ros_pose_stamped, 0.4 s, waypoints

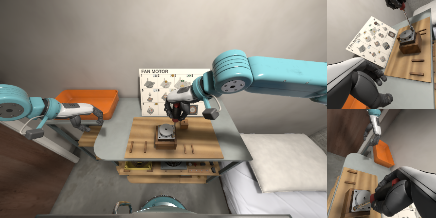R 399 -46 262, -1 0 -100, 56 83 -1, 18, tips 15 29 124, 24 61 125, 6 62 124. L 398 287 202, -1 -1 -100, -76 64 0, 31, tips 15 -24 124, 24 -70 125, 6 -70 125. Base. Head 0 47. Camera 143 0 575, 68 0 -73, 0 -100 0
right_pose: {position: {x: 0.3986, y: -0.0462, z: 0.2620}, orientation: {x: -0.292, y: -0.956, z: 0.003, w: 0.005}}
right_gripper: {position: 0.0177}
right_thumb: {thumb_x: 0.0154, thumb_y: 0.0287, thumb_z: 0.1238}
right_index: {index_x: 0.0236, index_y: 0.0610, index_z: 0.1247}
right_middle: {middle_x: 0.0064, middle_y: 0.0617, middle_z: 0.1235}
left_pose: {position: {x: 0.3981, y: 0.2867, z: 0.2016}, orientation: {x: 0.421, y: -0.907, z: 0.001, w: 0.005}}
left_gripper: {position: 0.0310}
left_thumb: {thumb_x: 0.0153, thumb_y: -0.0236, thumb_z: 0.1241}
left_index: {index_x: 0.0241, index_y: -0.0696, index_z: 0.1253}
left_middle: {middle_x: 0.0060, middle_y: -0.0698, middle_z: 0.1252}
base: {forward: 0.0000, left: 0.0000, turn_left: 0.000}
head: {pan: 0.000, tilt: 0.823}

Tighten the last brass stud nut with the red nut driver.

right_pose: {position: {x: 0.3988, y: -0.0458, z: 0.2601}, orientation: {x: -0.664, y: -0.748, z: 0.001, w: 0.006}}
right_gripper: {position: 0.0022}
right_thumb: {thumb_x: 0.0173, thumb_y: 0.0426, thumb_z: 0.1198}
right_index: {index_x: 0.0220, index_y: 0.0553, index_z: 0.1229}
right_middle: {middle_x: 0.0061, middle_y: 0.0563, middle_z: 0.1216}
left_pose: {position: {x: 0.3981, y: 0.2867, z: 0.2018}, orientation: {x: 0.421, y: -0.907, z: 0.001, w: 0.005}}
left_gripper: {position: 0.0307}
left_thumb: {thumb_x: 0.0146, thumb_y: -0.0235, thumb_z: 0.1241}
left_middle: {middle_x: 0.0059, middle_y: -0.0698, middle_z: 0.1252}
base: {forward: -0.0001, left: 0.0000, turn_left: 0.000}
head: {pan: 0.002, tilt: 0.824}
